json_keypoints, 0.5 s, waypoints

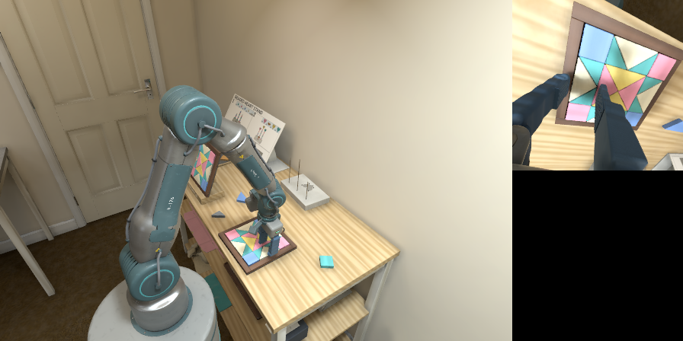R 409 -100 49, 7 15 -99, 37 91 17, 45. Base. Camera -205 -511 840, 68 49 -55, 58 -82 -1
{"arm": {"points": [400.8, -118.5, 166.9, 396.9, -130.2, 43.1, 421.3, -70.6, 53.9]}, "base": [0.0, 0.0, 0.000]}

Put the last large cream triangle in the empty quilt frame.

{"arm": {"points": [388.2, -142.8, 245.9, 375.9, -174.9, 118.5, 417.0, -74.5, 136.7]}}
